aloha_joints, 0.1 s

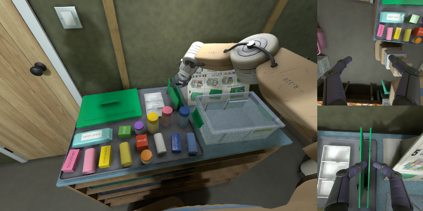R joints 95 17 -128 47 -42 5 -131, 651 -323 115, 49 -7 -87, -14 -99 1, 12, tips 0 -15 146, 0 14 146. L joints 155 31 -139 95 -82 49 -137, 368 351 384, 0 0 -100, 0 -100 0, 91, tips 0 54 146, 0 -53 147. Torso joints 528. Base. Head -18 46. Camera 97 -24 598, 66 -22 -72, -31 -95 0
[2.702, 0.549, -2.429, 1.657, -1.428, 0.863, -2.387, 0.72, 0.000, 0.054, 0.146, 0.000, -0.053, 0.147, 1.658, 0.296, -2.239, 0.816, -0.738, 0.093, -2.284, 0.10, 0.000, -0.015, 0.146, 0.000, 0.014, 0.146, 0.528, 0.000, 0.000, 0.000, -0.314, 0.801]

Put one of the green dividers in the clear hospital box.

[2.703, 0.550, -2.429, 1.657, -1.428, 0.863, -2.387, 0.73, 0.000, 0.055, 0.146, 0.000, -0.054, 0.147, 1.639, 0.291, -2.241, 0.803, -0.724, 0.088, -2.284, 0.10, 0.000, -0.015, 0.146, 0.000, 0.014, 0.146, 0.528, 0.000, 0.000, 0.000, -0.314, 0.802]
